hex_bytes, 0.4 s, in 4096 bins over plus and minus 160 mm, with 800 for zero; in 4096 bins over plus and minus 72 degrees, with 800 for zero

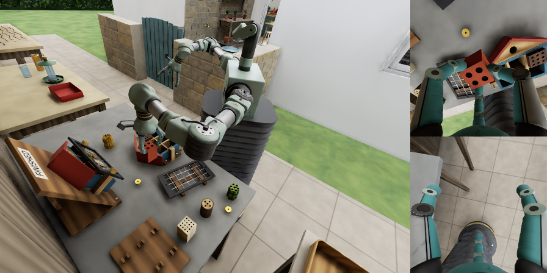R -205 539 1301, -45 88 14, 78 31 54, 142, tips 0 -82 147, 71 41 147, -71 41 147. L -185 555 588, -1 100 -1, -78 0 62, 47, tips 0 26 146, 29 -16 146, -30 -17 146. Base. Camera 738, 7 63 77, 99 -11 0

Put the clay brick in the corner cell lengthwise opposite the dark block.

8078068058008008000008008008008008008008008008004779B08DB7FF80080DC598008008007F87EF80680D7F1800800800800
